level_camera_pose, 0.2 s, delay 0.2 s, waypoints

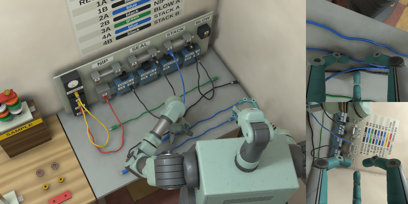R 325 1490 864, -73 0 69, 21 -95 22, 29, tips 0 -23 132, 20 11 133, -20 11 133. L 88 1746 861, 3 100 -4, -25 -3 -97, 42, tips 0 29 133, 25 -14 133, -25 -14 132. Base. Camera 1761, -1 86 51, 100 1 0
R581873466427500569521405522029t500500500i500500500m500500500 L522937465503600496475497403042t500500500i500500500m500500500 B500500500

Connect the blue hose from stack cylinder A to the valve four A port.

R581873466428500569521405522030 L520930467506600493475495403042t500501500
